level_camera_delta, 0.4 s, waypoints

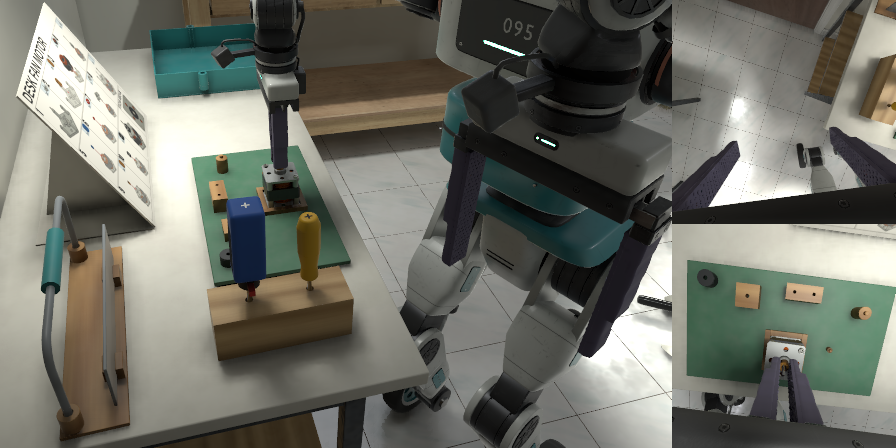R -83 550 905, 0 100 0, -25 0 97, 12. L 165 351 373, 0 100 0, -66 0 75, 128. Base. Camera 652, 2 61 79, 100 -3 0

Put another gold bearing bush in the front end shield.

R501502500500500500488 L500500500 B500500500
